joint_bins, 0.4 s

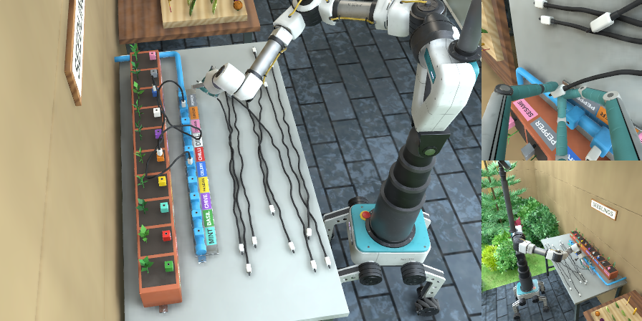R joints 80 32 -106 83 42 -90 -18, 739 -329 858, 35 -61 -71, 28 79 -55, 9, tips 0 -13 198, -3 8 194, -9 5 197. Torso joints 359. Base. Camera 602 1166 2294, 0 -62 -78, -100 0 0

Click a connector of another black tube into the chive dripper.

138 135 158 131 160 127 150 62 128 128 128 128 128 128 128 127 128 128 128 128 128
